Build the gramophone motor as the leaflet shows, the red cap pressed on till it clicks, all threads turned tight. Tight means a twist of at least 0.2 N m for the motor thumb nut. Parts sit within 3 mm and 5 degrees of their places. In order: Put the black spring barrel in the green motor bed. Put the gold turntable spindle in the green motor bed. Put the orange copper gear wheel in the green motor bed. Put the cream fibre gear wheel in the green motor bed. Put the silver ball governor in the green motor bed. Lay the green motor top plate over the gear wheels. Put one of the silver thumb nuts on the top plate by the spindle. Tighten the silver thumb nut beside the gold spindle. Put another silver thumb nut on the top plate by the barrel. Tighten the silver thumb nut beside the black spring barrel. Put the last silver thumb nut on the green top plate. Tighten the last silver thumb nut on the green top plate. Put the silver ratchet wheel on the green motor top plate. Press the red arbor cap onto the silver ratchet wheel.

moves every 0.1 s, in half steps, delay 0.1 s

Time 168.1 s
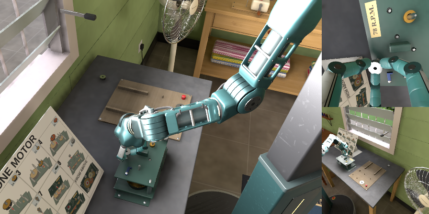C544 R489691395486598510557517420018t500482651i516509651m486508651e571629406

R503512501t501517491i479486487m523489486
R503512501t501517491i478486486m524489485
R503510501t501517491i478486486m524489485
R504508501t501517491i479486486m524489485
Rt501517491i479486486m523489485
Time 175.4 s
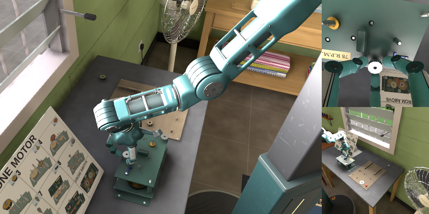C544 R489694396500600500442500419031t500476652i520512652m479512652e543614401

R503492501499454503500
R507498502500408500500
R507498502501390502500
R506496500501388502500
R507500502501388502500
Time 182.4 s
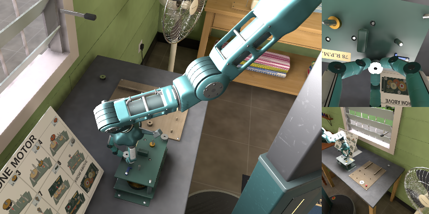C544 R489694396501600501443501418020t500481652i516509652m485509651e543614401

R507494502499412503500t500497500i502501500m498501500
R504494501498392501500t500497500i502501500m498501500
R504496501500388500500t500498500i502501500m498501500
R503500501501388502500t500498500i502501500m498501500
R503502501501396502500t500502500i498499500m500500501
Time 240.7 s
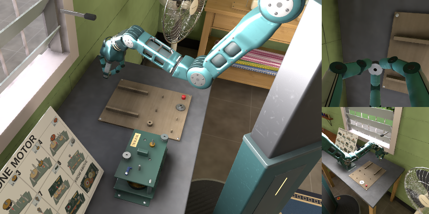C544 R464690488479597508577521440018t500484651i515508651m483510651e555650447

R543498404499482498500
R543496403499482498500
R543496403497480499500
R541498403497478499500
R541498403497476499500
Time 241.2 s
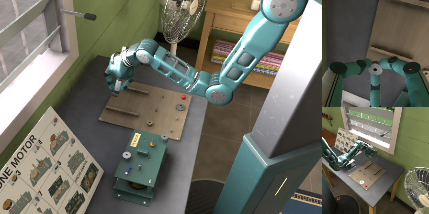C544 R474688464478598504586521453018t500484651i515508651m483510651e567655438

R541496405497474499500
R541496405499474498500
R541498405499472498500
R541498403497472499500
R541496403498470501500
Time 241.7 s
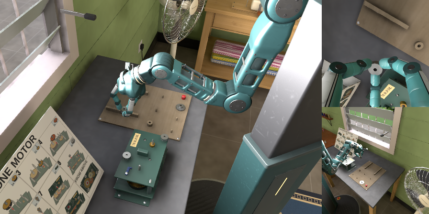C544 R484687437479598499595520474018t500484651i515508651m483510651e579657433

R541496405498468501500m519490489
R541498405497468499500
R541498403499466498500
R541496403499466498500
R541496403497466499500
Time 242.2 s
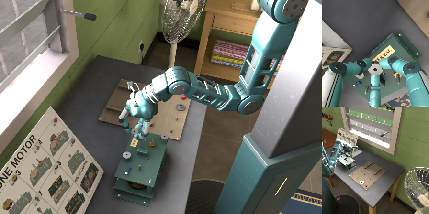C544 R496686408481598493598519506018t500484651i515508651m483510651e587657433

R541498403497464499500
R541498403499464498500m520490489
R537500406499468498500
R534504416497472499500
R527510439497478499500m520490489
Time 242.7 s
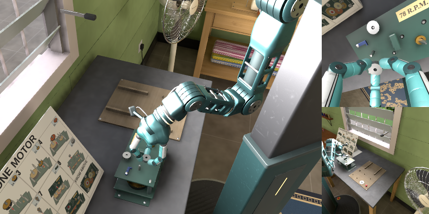C544 R505685384485598488592518534018t500484651i515508651m483510651e585657432

R517514461498486501500m520490489
R509512482t500512495i484491491m517492492
Rt500509496i487493493m513494494
Ri487493493m513494494
Ri487493493m513494493
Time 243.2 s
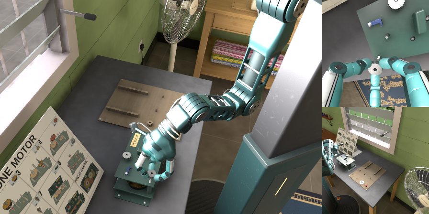C544 R509687375486598486588519543019t500483652i515509651m483510652e584657431

Rt500509496i488494494m513494494
R504504501501500497500m513494494
R503506501i488494494m513495494
R503508501501500497500m512495494
R503510501m512495494
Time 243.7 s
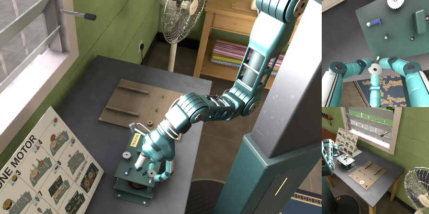C544 R509687375488598486588517543019t500483652i515509651m483510652e584657431

R502512499t500508496m512495494
R504514499i488494493m512495494
R504514501m512495494
R504512501t500509496m513495494
R504512501i487494493m513494494
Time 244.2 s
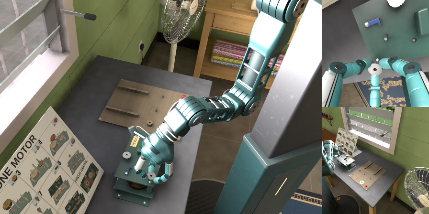C544 R509691375489598486589516544019t500483652i515509651m483510652e584657431

R504512501t500510496i487493493m514494494
R503512501t500510495i487493493m514494493
R502512499i487493493m514494493
R504514499i487493493m514494493
R504512501i487493493m514494494
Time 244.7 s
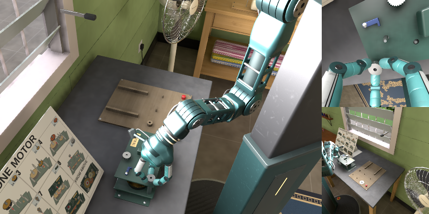C544 R509693375489598486589516544019t500483651i515509651m483510652e585657432

R504508501i487493493m514494494
Rt500511495i485492492m515493493
Rt500513494i483491490m518492491
Rt500515492i481490488m520490489
Rt500512494i485492491m516492492
Rt500504499i495497498m505497498
R504502501502500499500t500499500i501500500m499500500
R504500499508502493500t500498500i501501500m499501500
R503502497515506487500i502501500m498501500
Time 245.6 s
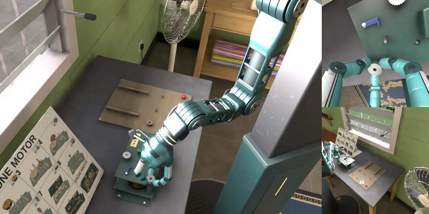C544 R509694375488598487589516544021t500482652i515509651m482510652e585657432

R503502497518506484500t500498500i502501500m498501500
R503500495516506484500t500498500i502501500m498501500
R503498497510504491500t500498500
Rt500498500
hold
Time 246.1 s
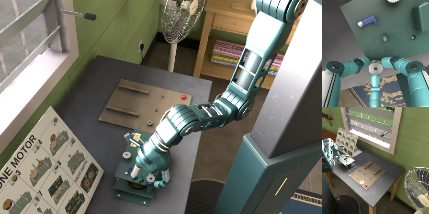C544 R509694374500600500592500540027t500478652i518511651m480512652e577656425

Rt500498500i502501501
Rt500502501i501501502m501499501
R502504499t500504501i499499502m503498501
R502504499500508500500t500504500m504498500
R504504501500546500500t500501499i499499499m502499499
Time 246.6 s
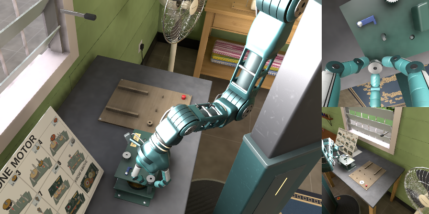C544 R509694374500600500592500540027t500479653i519511652m480511653e577656425

R504502501502588499500t500506498i493496497m507496497
R504502501502606499500t500511496i488493494m511493494
R504502501501610502500t500516493i483490491m517490491
R504502501500612500500t500517492i482490490m519489489
R504500501500604500500t500512495i488493494m513492493
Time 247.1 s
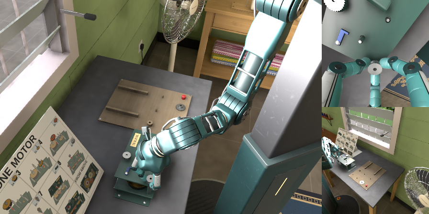C544 R509695375500600500595500467019t500481652i515509651m485509651e573655418

R504498501502564499500t500504498i496498498m504498498
R504498501502516499500t500499500i501500500m499500500
R504498501500456500500t500498500i501501500m499501500
R504500501500412500500t500498500i502501500m498501500
R503500501500392500500t500498500i502501500m498501500
